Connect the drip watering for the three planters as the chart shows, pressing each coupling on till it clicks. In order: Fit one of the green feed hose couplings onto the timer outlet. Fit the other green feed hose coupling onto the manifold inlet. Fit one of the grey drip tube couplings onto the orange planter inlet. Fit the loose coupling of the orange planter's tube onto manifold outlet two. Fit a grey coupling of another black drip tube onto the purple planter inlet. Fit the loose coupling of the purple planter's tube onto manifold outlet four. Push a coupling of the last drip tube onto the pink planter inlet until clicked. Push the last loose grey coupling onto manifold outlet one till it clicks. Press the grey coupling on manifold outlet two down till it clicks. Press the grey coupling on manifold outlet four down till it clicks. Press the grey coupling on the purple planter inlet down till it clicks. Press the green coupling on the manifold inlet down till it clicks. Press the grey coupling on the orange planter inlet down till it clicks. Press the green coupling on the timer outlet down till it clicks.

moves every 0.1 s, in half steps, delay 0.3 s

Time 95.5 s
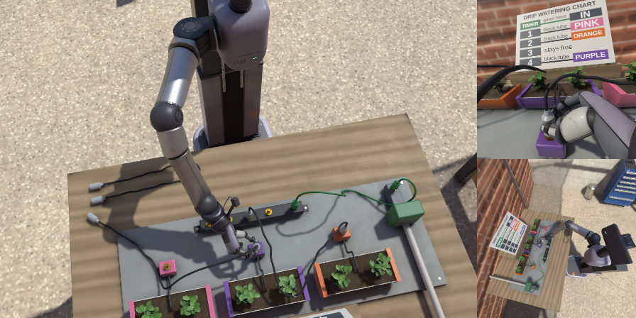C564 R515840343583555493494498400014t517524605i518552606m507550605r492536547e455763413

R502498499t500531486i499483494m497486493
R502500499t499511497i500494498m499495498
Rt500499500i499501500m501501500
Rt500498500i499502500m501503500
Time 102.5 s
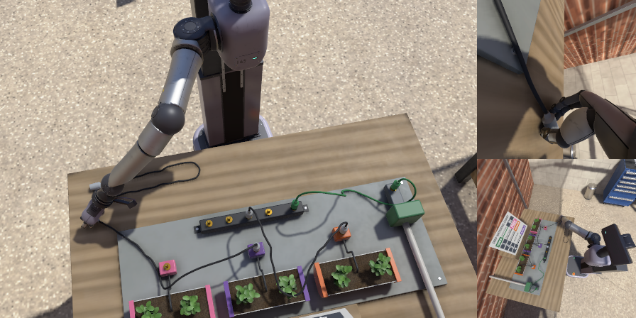C564 R384855372468593520445500416020t512520604i520550606m505554605r492534555e456764413

Rt501512497m499494498
Rr500500498
Rr500500498
hold
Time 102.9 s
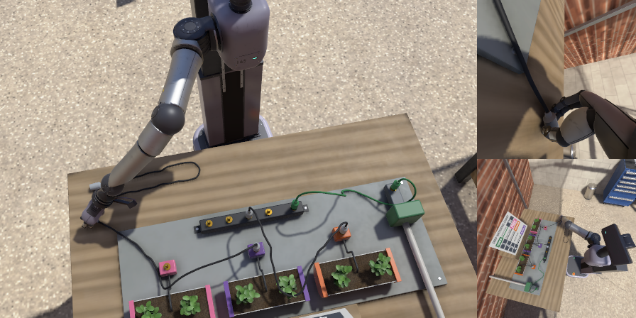C564 R384856372468593520445500416016t513523604i520551605m506552605r492534553e456764413

Rr500500498
hold
Rr500500498
R501494504499500498500
R501472508498500494500
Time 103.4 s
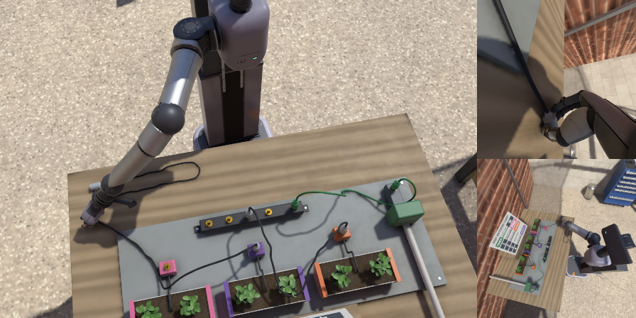C564 R384856372468593520446500416016t513523604i520551605m505552605r492534550e456764413

R502442516494500489500t500512497r500501499
R505406524488500479500
R512380532482498468500e478368526
R523364538477498462500r500501499e463344544
R536360544475498456500t501514496i499493498m500493497e461338562
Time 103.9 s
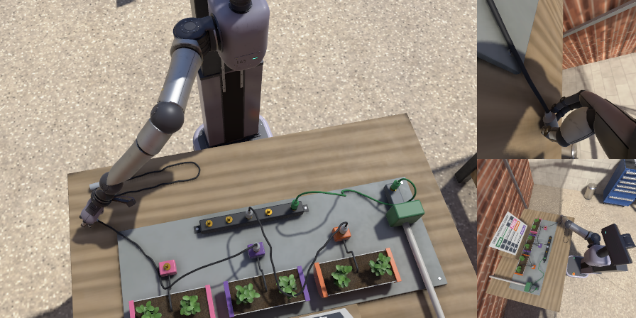C564 R384853372470593520446500416016t513523604i520551605m505552605r492534548e456761413

R553364544474498454500t501516495i499492497e470346573
R572370543473498452500t501518494i498491497m500492496
R590382539473498452500
R605396535471498453500
